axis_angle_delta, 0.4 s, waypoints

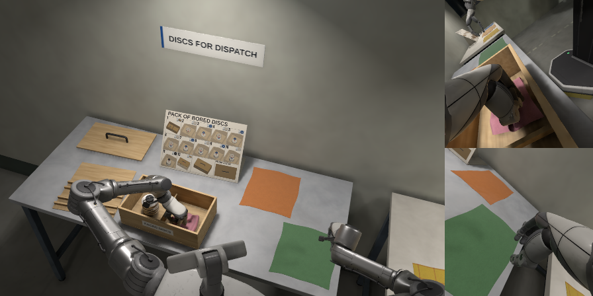R 593 -325 134, 0 -1 -100, 99 14 0, 34, tips 14 26 134, 25 76 135, 7 76 135, -11 75 132. L 524 330 40, -7 0 -100, 5 100 0, 0, tips 23 -48 87, 19 -51 134, 7 -47 80, -11 -43 72. Base. Camera -464 -180 1539, 70 22 -68, 32 -95 2

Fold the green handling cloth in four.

right position: 0.0 0.0 0.0; gripper: 3.4; thumb: 0.0 0.0 0.0; index: 0.0 -0.1 0.0; middle: 0.0 -0.1 0.0
left position: 11.1 2.7 0.2; rotation: -0.01 -1.00 -0.01 13.2; thumb: 0.0 0.0 0.0; index: 0.0 0.0 0.0; middle: 0.0 0.0 0.1; ring: 0.0 -0.1 0.0
base: 0.0 0.0 0.0
